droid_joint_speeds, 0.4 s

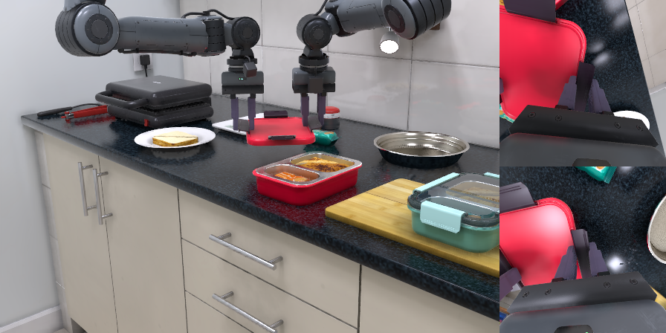R joints 22 16 -50 87 -78 -65 -83, 371 -54 964, 9 4 -100, 47 -88 0, 26. L joints -17 2 -22 107 -19 -93 69, 271 80 965, -8 -3 -100, -47 88 1, 26. Torso joints 693. Base. Camera -899 -529 1284, 85 43 -31, 45 -89 -3

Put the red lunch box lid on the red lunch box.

[-0.62, 0.34, 0.31, 0.66, -0.15, -0.24, 0.87, 0.82, 0.08, 0.08, -0.33, -0.06, -0.27, -0.03, -0.23, 0.82, 0.003, 0.000, 0.000, 0.000]
